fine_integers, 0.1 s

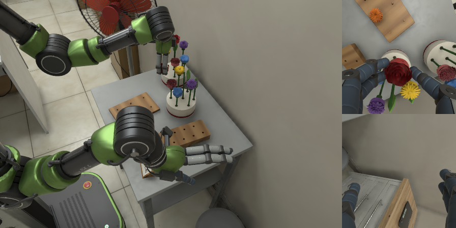R 447 -422 1067, 76 -42 -49, 43 -24 87, 126, tips 0 -75 146, 12 74 147, -12 74 147. L 610 32 993, -1 0 -100, 68 74 -1, 31, tips 0 24 145, 12 -24 147, -12 -23 147. Base. Camera 213 -594 1606, 36 52 -77, 83 -55 2
44694,-42220,106666,18548,10934,6395,12610,0,-7486,14559,1151,7367,14672,-1151,7367,14672,60973,3235,99263,-11373,-29176,111,3070,0,2426,14546,1152,-2377,14704,-1151,-2330,14711,0,0,0

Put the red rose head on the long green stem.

44674,-42215,106676,18538,10928,6407,12610,0,-7483,14560,1152,7360,14675,-1152,7360,14675,64467,-741,102478,-11774,-29072,194,1603,0,1767,14381,1152,-1835,14596,-1151,-1797,14603,2,-2,-1
